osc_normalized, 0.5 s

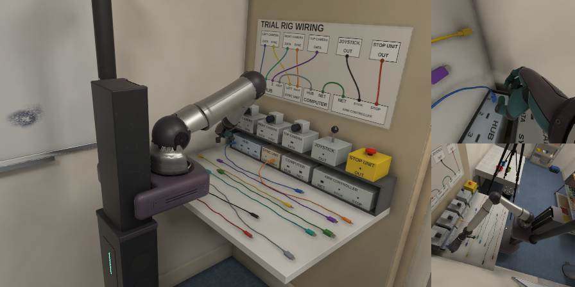R 641 383 86, 68 12 -72, -15 99 1, 11, tips 18 28 106, 18 65 108, 6 44 74, -10 41 64, -22 40 58. Base. Camera -447 -806 683, 60 71 -36, 77 -64 4

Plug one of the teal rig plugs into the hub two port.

[-0.004, 0.006, 0.003, 0.000, 0.000, 0.000, 0.76, 0.000, 0.000, 0.000, 0.000, 0.000, 0.000, 0.000, 0.000, 0.000, 0.000, -0.001, 0.010, 0.000, 0.000, 0.000, 0.000, 0.000, 0.000]
